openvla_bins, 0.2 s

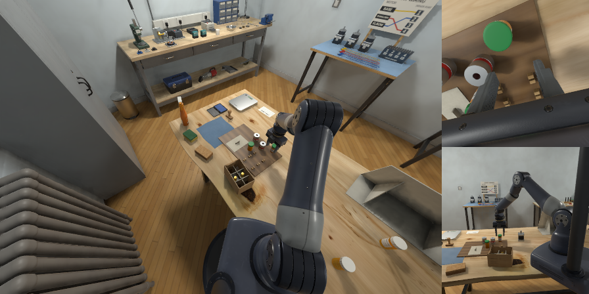R 309 3 897, 0 60 80, 53 68 -51, 52. Base. Camera 810, 0 -61 -79

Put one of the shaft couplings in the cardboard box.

119 112 143 128 124 122 121 128 128 128
